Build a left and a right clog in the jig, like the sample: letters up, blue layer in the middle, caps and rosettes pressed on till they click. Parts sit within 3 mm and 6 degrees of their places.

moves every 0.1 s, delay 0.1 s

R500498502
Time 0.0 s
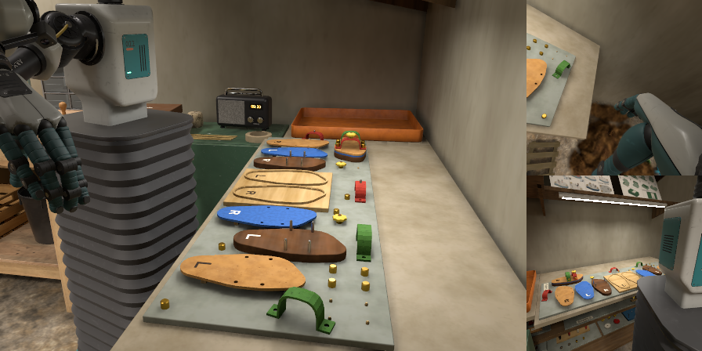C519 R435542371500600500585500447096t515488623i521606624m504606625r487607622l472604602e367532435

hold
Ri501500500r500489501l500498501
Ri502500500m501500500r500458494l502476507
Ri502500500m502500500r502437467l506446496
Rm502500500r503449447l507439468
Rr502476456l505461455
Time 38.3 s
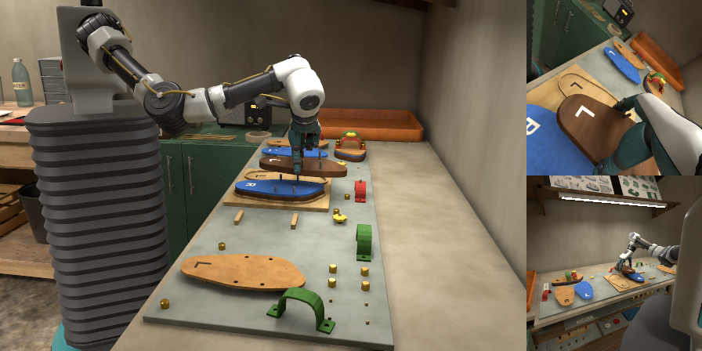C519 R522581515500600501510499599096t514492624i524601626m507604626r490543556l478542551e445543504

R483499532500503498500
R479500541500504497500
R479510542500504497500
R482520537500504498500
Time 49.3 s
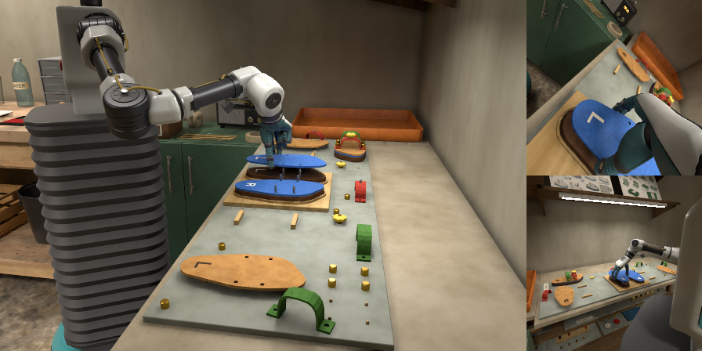C519 R507585538510599500517499599086t515499625i523598626m506601625r490543556l478542551e426542489

R499503500
R499504501
R499505501
R499505501
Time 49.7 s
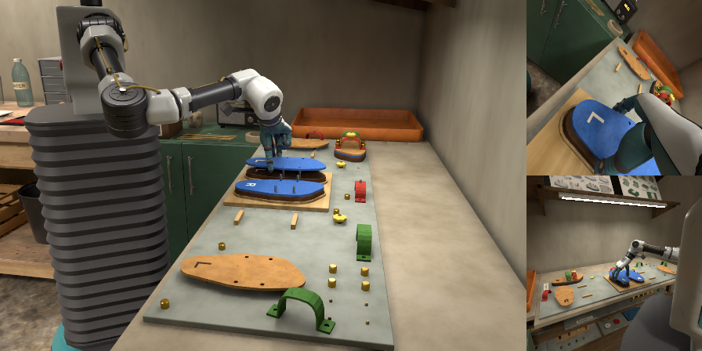C519 R507587538511599499518499598086t515499625i523598626m506601625r490543556l478542551e425541489

R500503500
hold
hold
hold
R499502501
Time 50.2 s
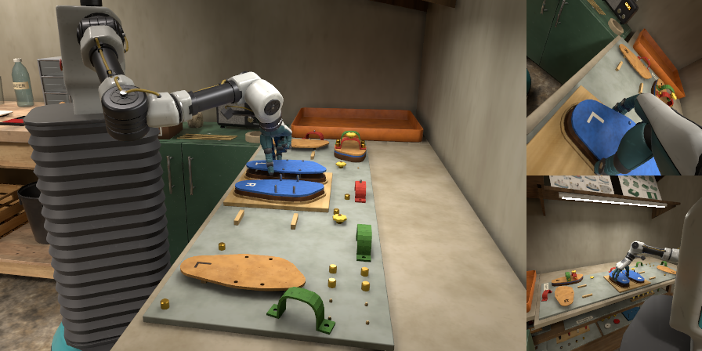C519 R507589537511599499518499598086t515499625i523598626m506601625r490543556l478542551e425543489

R499506501
R499508501
R499507501
R499504501
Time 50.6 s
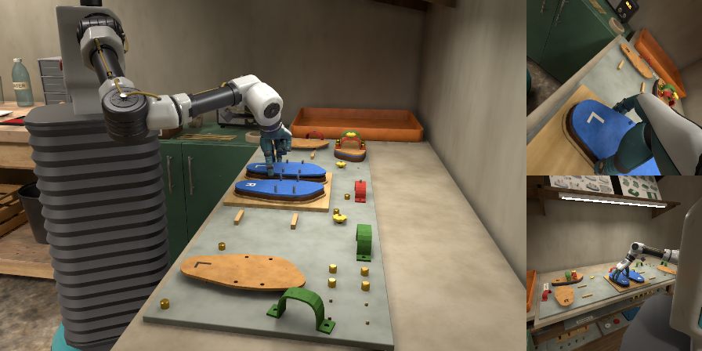C519 R507591537511599499518499598086t515499625i523598626m506601625r490543556l478542551e424544490

hold
hold
R500500501t499512501i500496501m500492500
Rt500504500i500499500m500497500
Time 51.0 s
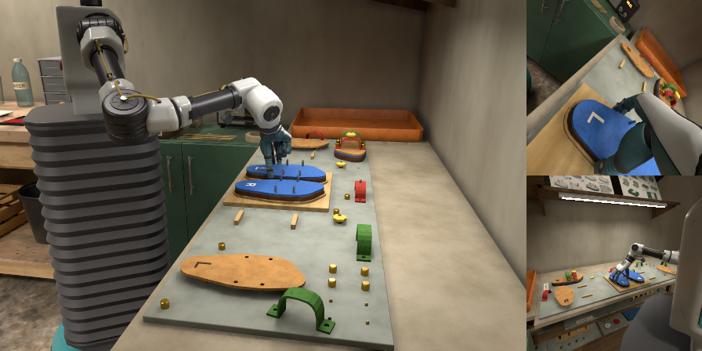C519 R507593537511599499518499598086t515499625i523598626m506601625r490543556l478542551e424546491

Rt500499500i500501500m500501500
R499498501t500497500i500503499m500503500
Rt500496500i500503499m500504500
R499496501t500492498i500504499m500504500r500498504l500498504
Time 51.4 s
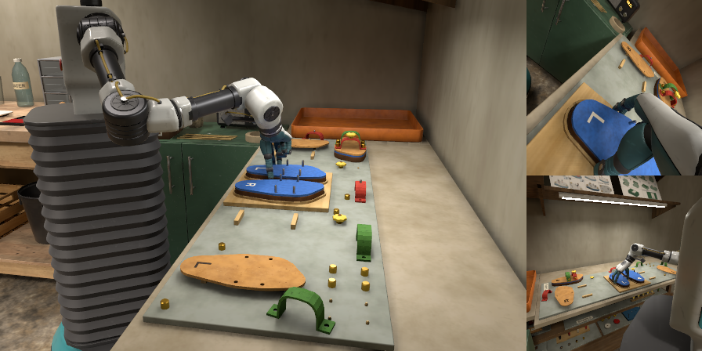C519 R507593537511599499518499598091t515496625i523600626m506603625r490543556l478542551e424546491

R499491501i500504499r500499504l500499503
R499485501t500495499i500503499r500498507l501498506
R499479501
R499476501i501502499r500500504l500500503
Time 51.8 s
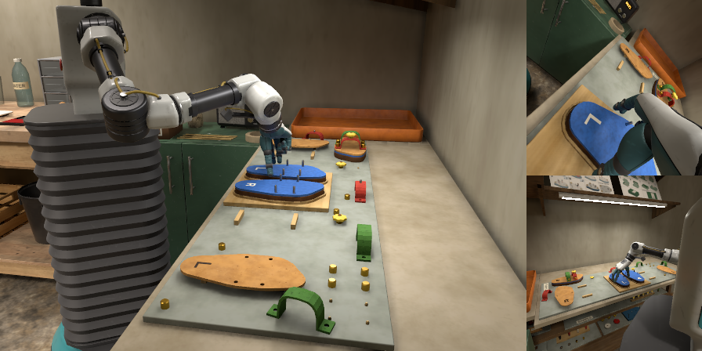C519 R507589537511599499518499598096t515488623i523603625m506606625r490541562l478540556e424544490

R500477501r500500502l500500502
R500482501r500500502l500500502
R499489501
hold
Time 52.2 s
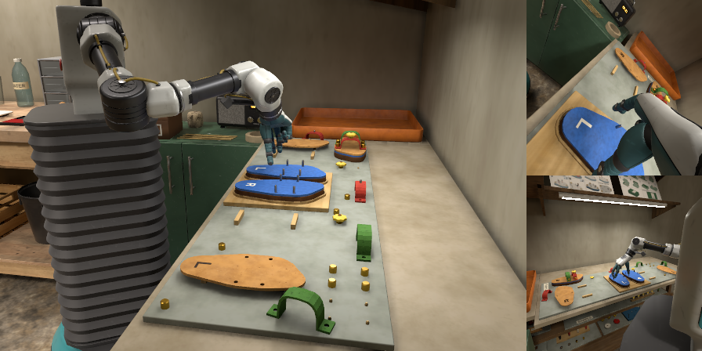C519 R507581538511599499518499598096t515488623i524601626m506606625r490540565l478539559e426536487

Rr500500501
hold
hold
R502500511
R504501523500500501500
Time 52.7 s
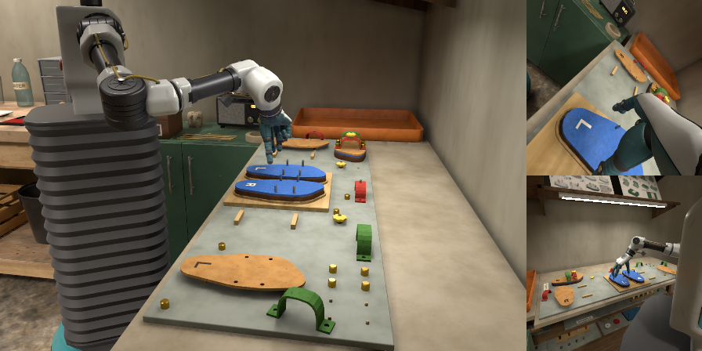C519 R507581538511599499518499598096t515488623i524601626m506606625r490540566l478539559e426538488

R507502540
R509502551500500502500
R511503559
R511503561500500502500
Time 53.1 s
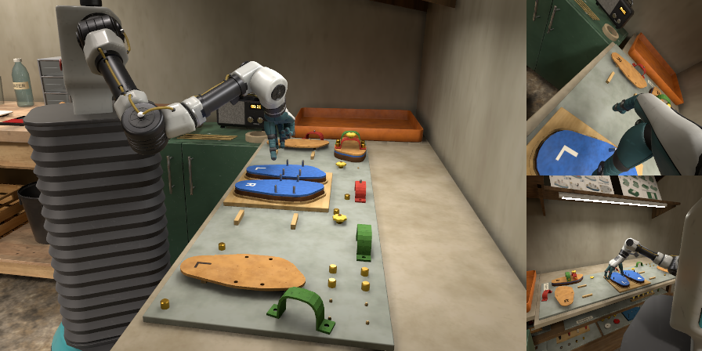C519 R510583553509600500518499598096t515488623i524601626m506606625r490540566l478539559e431554502

R511503561
R510503562500500502500
R510503562500500502500
R509503562
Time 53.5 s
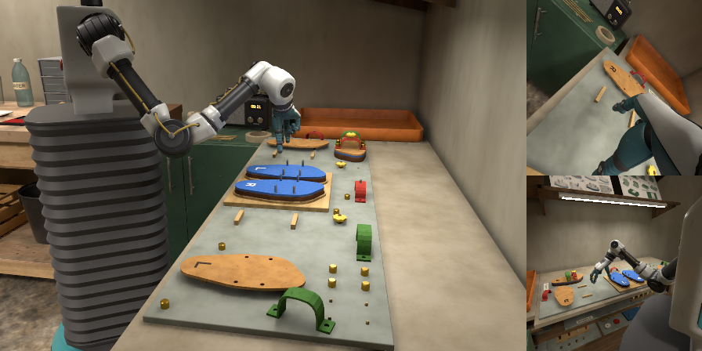C519 R515585576506600500518499598096t515488623i524601626m506606625r490540566l478539559e440569533

R509503561500500501500
R510503561501501502500
R510503561
R510503560500500501500
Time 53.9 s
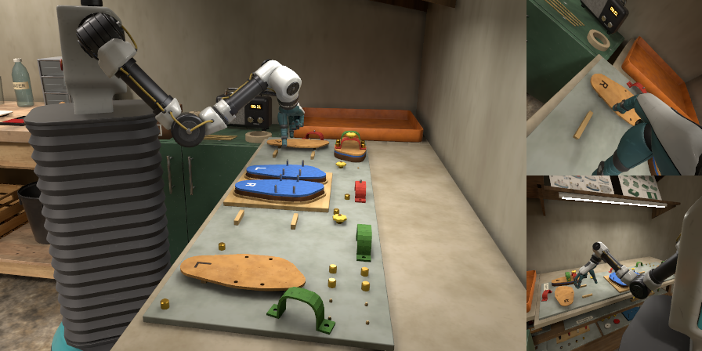C519 R520587600503600501518499598096t515488623i524601626m506606625r490540566l478539559e445569561

R510503559500500501500
R509503555
R507502544500501501500
R504501532
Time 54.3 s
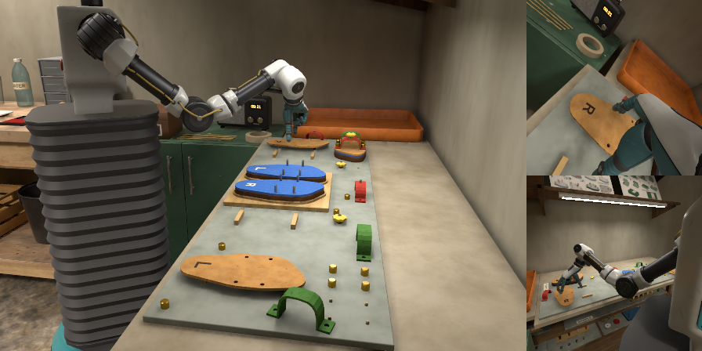C519 R525589622501600501518499598096t515488623i524601626m506606625r490540566l478539559e448562580

R502499517
hold
hold
hold
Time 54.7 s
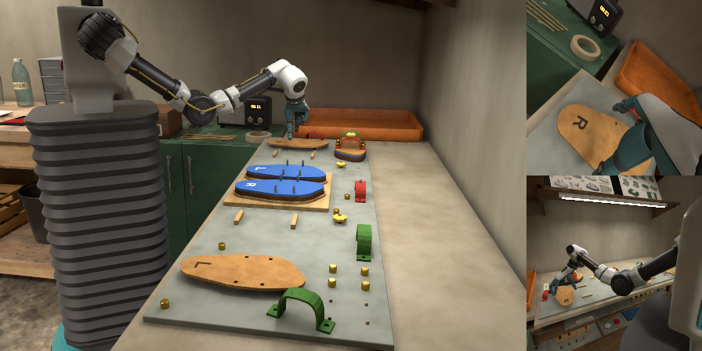C519 R526589628500600501519499598096t515488623i524601626m506606625r490540566l478539559e449558586

R499507501501500500500
R499515503
R499520502
R499516502
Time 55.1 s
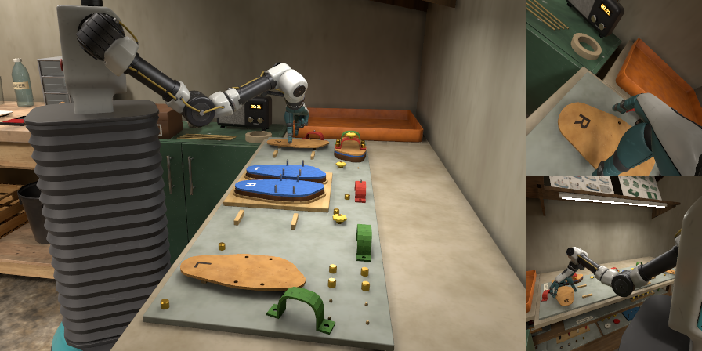C519 R526594628500600502519499598096t515488623i524601626m506606625r490540566l478539559e449559585

R499510500
hold
R498499500
hold
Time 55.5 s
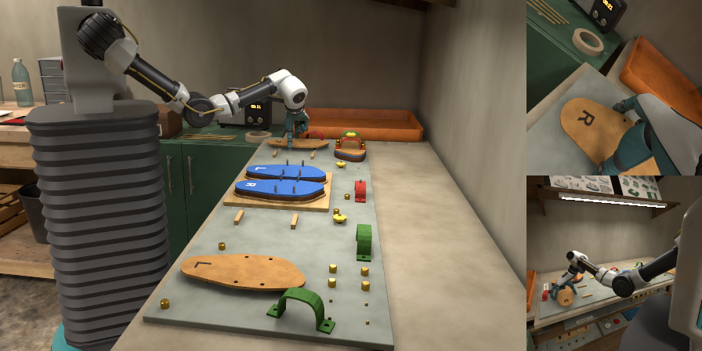C519 R526597628500600502519498598096t515488623i524601626m506606625r490540566l478539559e448559585

hold
Rt500503501i500500499m500496500
Rt500504501i500498499m500495500
Rt500504501i500499499m500495500
Rt500499500i500504499m500495500
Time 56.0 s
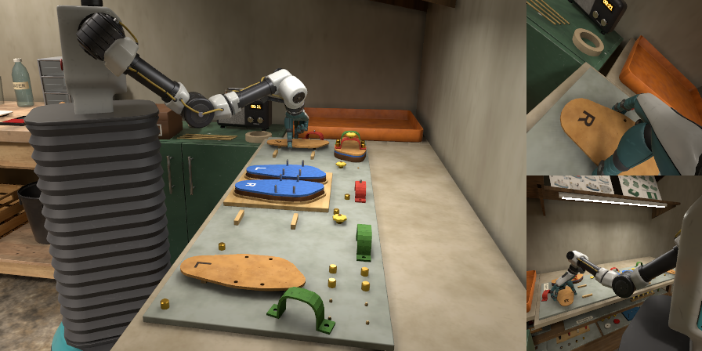C519 R526597628500600501519498598096t515490624i524599626m506603625r490540566l478539559e448559585

Rt500505501i500501500m500498500
Rt500513503i500496502m500495501r500500498l501500499
Rt500521504i499490502m500493501r500500497l501500497
Rt500521503m500490500
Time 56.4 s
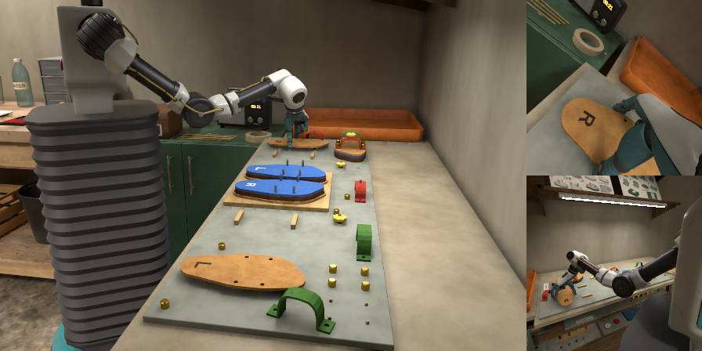C519 R526597628500600501519499598094t515492624i524599626m506602625r490540565l479539559e448559585

Rt500519503i500493501m500489500r500500497
Rr500500497l500500498
Rm500489501l500500498
Rr500500497l500501498
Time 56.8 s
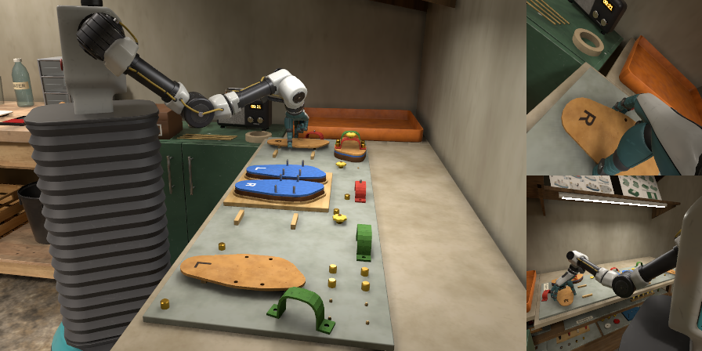C519 R526597628500600501519499598092t515493625i524599626m506602625r490540561l479540555e448559585

hold
Rr500501497l500501498
R499496501
R499491501
R499482501r499501498l500501498
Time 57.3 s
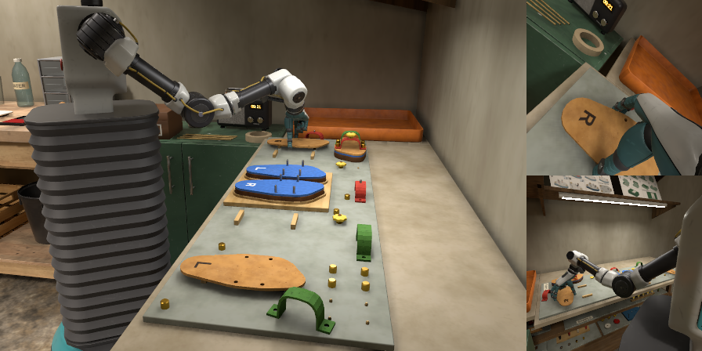C519 R526596628500600501519499598092t515493625i524599626m506602625r491541558l479541553e448559585

R499471500
R499464500
R499466500
R499475501
